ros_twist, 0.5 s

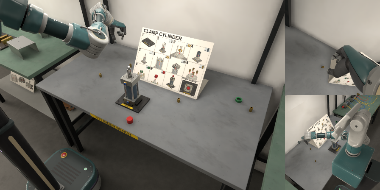R 650 -146 199, -1 -5 -100, 97 -24 0, 19, tips 15 22 124, 15 70 125, 6 43 74, -10 40 66, -21 39 59. Base. Camera -229 -886 771, 61 42 -67, 52 -85 -6

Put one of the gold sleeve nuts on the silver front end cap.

twist: {linear: {x: 0.022, y: -0.055, z: -0.183}, angular: {x: -0.72, y: 0.02, z: 0.71}}
gripper: {position: 0.020}
thumb: {thumb_x: 0.000, thumb_y: 0.007, thumb_z: 0.000}
index: {index_x: 0.001, index_y: -0.006, index_z: 0.000}
middle: {middle_x: 0.000, middle_y: -0.001, middle_z: 0.001}
ring: {ring_x: 0.000, ring_y: 0.000, ring_z: 0.001}
little: {little_x: -0.001, little_y: -0.002, little_z: 0.000}
cmd_vel: {linear: {x: 0.000, y: 0.000}, angular: {z: 0.000}}
